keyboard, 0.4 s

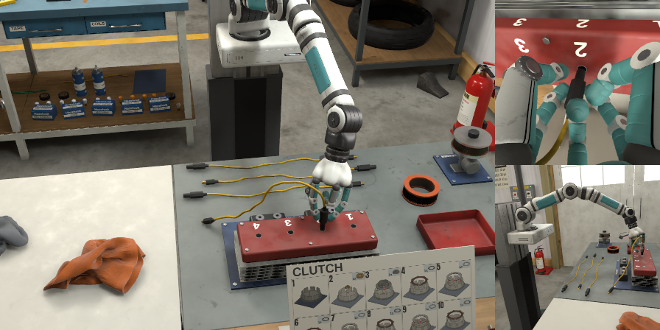R 200 1002 1098, -16 92 -36, 68 -16 -71, 29, tips 0 -31 146, 26 -8 108, 10 13 150, 12 -17 93, -16 -8 151. Base. Camera 1164, 0 61 79, 100 0 0

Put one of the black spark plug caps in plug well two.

> f8 s2 x15
